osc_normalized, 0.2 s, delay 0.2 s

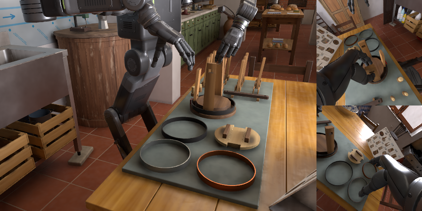R 370 -317 1093, 0 1 -100, 87 49 0, 96, tips 15 -12 123, 21 106 124, 4 106 125, -13 107 122, -28 104 102. L 322 78 1028, -36 -4 -93, -32 94 8, 29, tips 15 -25 124, 23 -69 126, 6 -69 125, -10 -40 63, -22 -40 57. Base. Camera 876 -950 1315, -61 68 -41, 75 66 -2

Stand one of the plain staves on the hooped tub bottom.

[0.000, 0.000, 0.000, 0.000, 0.000, 0.000, -1.00, 0.000, 0.000, 0.000, 0.000, 0.000, 0.000, 0.000, 0.000, 0.000, 0.000, 0.000, 0.000, 0.000, 0.000, 0.000, 0.003, 0.034, 0.130, -0.010, -0.008, -0.048, 0.38, 0.000, 0.000, 0.000, 0.000, 0.000, 0.000, 0.000, 0.000, 0.000, 0.000, 0.002, 0.006, 0.005, 0.001, 0.006, 0.000, 0.000, 0.000]
